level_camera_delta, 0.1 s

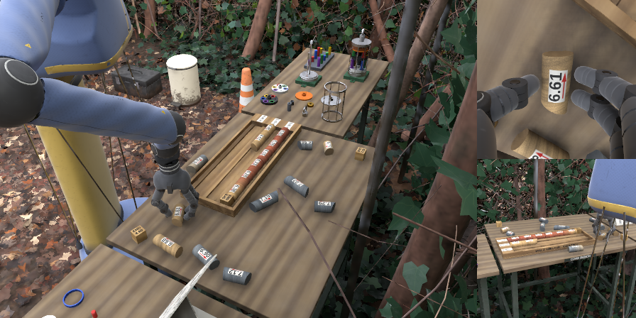R -229 921 932, 0 100 0, 100 0 -1, 39, tips 0 -32 176, 15 30 178, -15 30 178. Base. Camera 953, -2 61 79, 100 4 0

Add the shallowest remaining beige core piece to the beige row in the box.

R499503500500500500499t500500500i500499500m500500500 B500500500
